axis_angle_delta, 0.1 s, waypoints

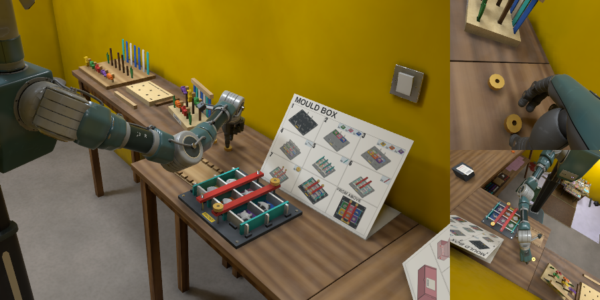R 732 -141 43, 0 1 -100, 87 50 0, 42, tips 15 18 124, 24 75 126, 6 75 125, -10 40 66, -21 39 60. Base. Camera -449 -974 833, 70 50 -50, 59 -81 2

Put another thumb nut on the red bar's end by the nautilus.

position: -0.1 0.0 -1.4; rotation: 0.29 -0.77 -0.57 0.2; gripper: 4.2; thumb: 0.0 0.0 0.0; index: 0.0 0.0 0.0; middle: 0.0 0.0 0.0; ring: 0.0 0.0 -0.1; little: 0.0 0.0 -0.1
base: 0.0 0.0 0.0
